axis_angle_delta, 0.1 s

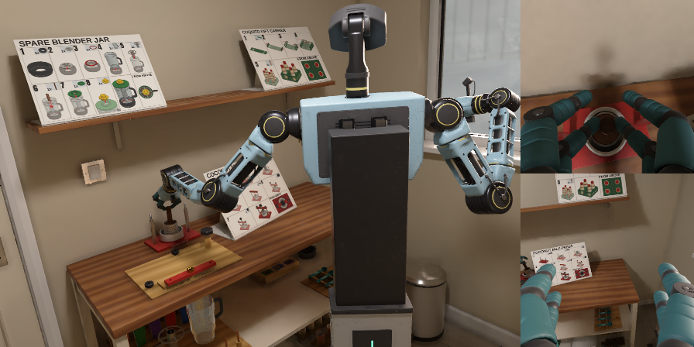R 340 -315 1341, 76 62 -20, 62 -78 -9, 112, tips 19 -66 131, 19 66 131, -19 66 131, -19 -66 131. L 408 720 1024, 59 39 -71, 55 -83 1, 33, tips 19 25 131, 19 -24 131, -19 -15 132, -19 15 133. Base. Camera -1113 171 1588, 95 10 -29, 8 -99 -8

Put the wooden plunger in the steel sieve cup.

right position: 0.0 0.0 0.0; rotation: 0.79 -0.60 0.11 0.1
left position: 0.0 0.0 -2.4; gripper: 3.3; thumb: 0.0 0.0 0.0; index: 0.0 0.0 0.0; middle: 0.0 1.2 -0.4; ring: 0.0 -1.2 -0.4
base: 0.0 0.0 0.0
